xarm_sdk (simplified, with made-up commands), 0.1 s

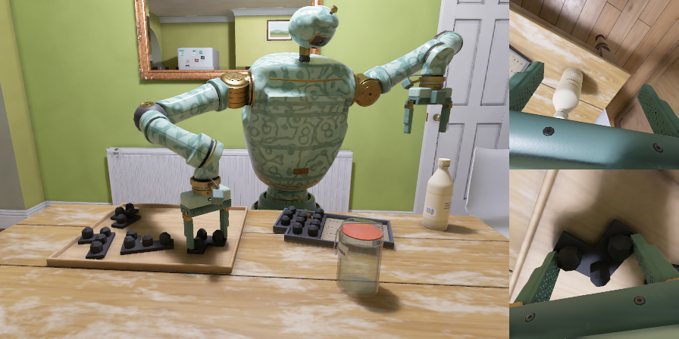R 533 -366 686, -1 0 -100, 45 -89 0, 82. L 403 304 916, 0 0 -100, 0 100 0, 110. Base. Camera 1243 -393 1040, -95 19 -25, 20 98 0
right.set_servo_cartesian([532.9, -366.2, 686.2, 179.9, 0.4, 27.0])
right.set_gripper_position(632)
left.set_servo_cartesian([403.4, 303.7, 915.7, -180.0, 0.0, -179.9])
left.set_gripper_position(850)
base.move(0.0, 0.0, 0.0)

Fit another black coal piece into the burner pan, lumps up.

right.set_servo_cartesian([532.3, -366.1, 697.6, 179.9, 0.4, 27.1])
right.set_gripper_position(559)
left.set_servo_cartesian([403.5, 303.9, 915.6, -180.0, 0.0, -179.9])
